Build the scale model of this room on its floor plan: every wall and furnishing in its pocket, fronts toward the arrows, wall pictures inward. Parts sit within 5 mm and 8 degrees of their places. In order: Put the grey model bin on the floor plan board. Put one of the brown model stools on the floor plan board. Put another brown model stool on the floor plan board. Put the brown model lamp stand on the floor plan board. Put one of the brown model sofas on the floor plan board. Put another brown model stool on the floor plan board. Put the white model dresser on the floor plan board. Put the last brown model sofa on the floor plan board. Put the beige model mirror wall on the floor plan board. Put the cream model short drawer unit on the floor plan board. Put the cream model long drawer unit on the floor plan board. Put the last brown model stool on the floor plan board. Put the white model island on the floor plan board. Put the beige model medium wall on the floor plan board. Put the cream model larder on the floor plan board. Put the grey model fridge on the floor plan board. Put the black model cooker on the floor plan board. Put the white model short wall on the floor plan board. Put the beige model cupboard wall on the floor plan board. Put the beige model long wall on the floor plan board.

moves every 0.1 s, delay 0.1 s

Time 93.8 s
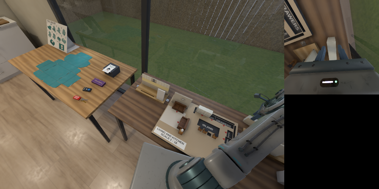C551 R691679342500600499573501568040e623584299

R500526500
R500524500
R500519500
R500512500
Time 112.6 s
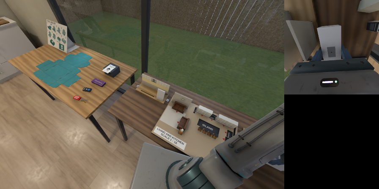C551 R665668284500600499447500415056e600546292

R454488542
R454491543
R454494543
R454498543
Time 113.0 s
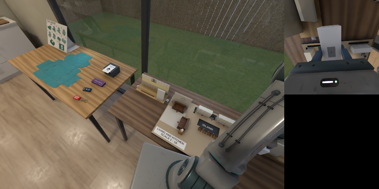C551 R645664302500600500447500416056e584539298

R454502542
R454507542500501500500
R456512541
R462519535
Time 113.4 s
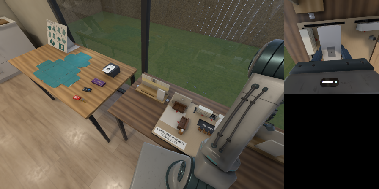C551 R629665318501600499446500416056e575538303

R470524527
R482524516
R492519507
R498510502
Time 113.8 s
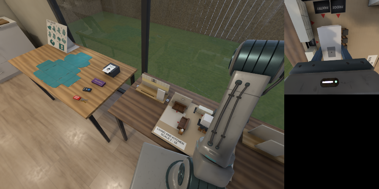C551 R615675330501600499446500416056e571543312

hold
hold
hold
R500505500
